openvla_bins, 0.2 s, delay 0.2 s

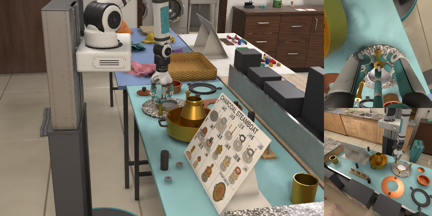R -5 -42 2008, -3 92 40, -22 -40 89, 27, tips 0 -20 146, 20 -6 146, 13 18 146, -12 17 147, -18 -6 146. Base. Camera 847, 2 -92 -39

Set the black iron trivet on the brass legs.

129 104 118 128 128 128 70 128 128 128 128 128 128 127 127 128 128 128 128 128 128 128 128 128 128
